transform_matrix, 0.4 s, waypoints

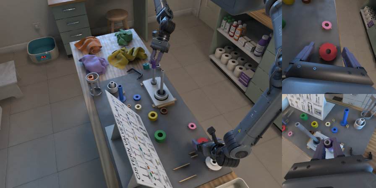R 371 -52 970, 56 47 -68, 64 -77 0, 26. L 306 407 820, -13 -72 -68, -98 18 0, 87. Base. Camera 741 789 1697, -22 -65 -73, -94 35 -2
right matrix: 0.523 0.644 0.558 0.371 0.437 -0.765 0.473 -0.052 0.731 -0.003 -0.682 0.970; gripper: 0.026
left matrix: -0.120 -0.984 -0.131 0.306 -0.672 0.178 -0.719 0.407 0.730 0.002 -0.683 0.820; gripper: 0.087
base: 0.000 0.000 0.000

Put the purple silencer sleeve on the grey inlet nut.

right matrix: 0.530 0.632 0.565 0.371 0.429 -0.775 0.464 -0.052 0.732 -0.003 -0.682 0.895; gripper: 0.018
left matrix: -0.121 -0.984 -0.130 0.306 -0.675 0.178 -0.716 0.407 0.728 0.001 -0.686 0.816
